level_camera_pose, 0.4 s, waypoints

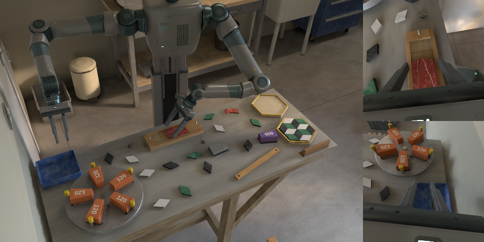R -534 1172 1140, 21 77 -61, -94 0 -34, 36. L -43 1332 1379, -53 81 -26, -44 0 90, 88. Base. Camera 2235, 1 68 74, 100 -1 0
R367793535521577439406500466036 L489833595447581474456500590088 B500500500

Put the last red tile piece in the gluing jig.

L510823607441581498496500600091
